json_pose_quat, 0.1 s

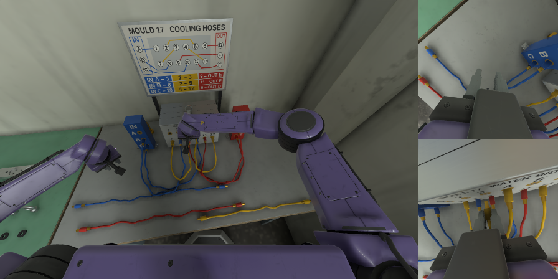R 568 111 981, 39 21 -90, 14 -98 -17, 15. L 415 418 997, 26 29 -92, 74 -67 0, 31. Base. Head 0 52. Camera 125 0 1538, 62 0 -79, 0 -100 0
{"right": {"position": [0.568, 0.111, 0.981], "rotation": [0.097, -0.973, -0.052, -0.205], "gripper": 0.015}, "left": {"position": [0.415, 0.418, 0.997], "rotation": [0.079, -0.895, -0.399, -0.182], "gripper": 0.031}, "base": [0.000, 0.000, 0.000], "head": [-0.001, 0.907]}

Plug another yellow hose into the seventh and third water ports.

{"right": {"position": [0.572, 0.111, 0.982], "gripper": 0.000}, "left": {"rotation": [0.080, -0.895, -0.399, -0.182]}, "head": [0.002, 0.905]}
